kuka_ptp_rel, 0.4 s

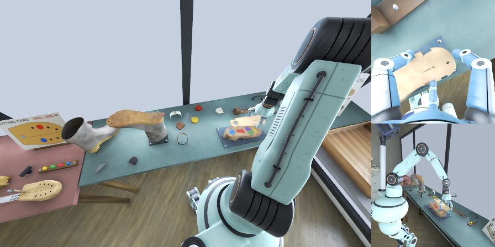R joints 51 34 108 3 28 107, 282 -407 74, -1 -12 -99, -94 -35 5, 81, tips 0 -48 147, 43 25 147, -40 24 146. Torso joints 280. Base. Camera 37 183 717, 51 -21 -84, -38 -93 0

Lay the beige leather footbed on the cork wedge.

PTP_REL {A1 -0.10, A2 -2.22, A3 8.49, A4 -0.90, A5 -6.62, A6 0.79}
GRIP(66.2)
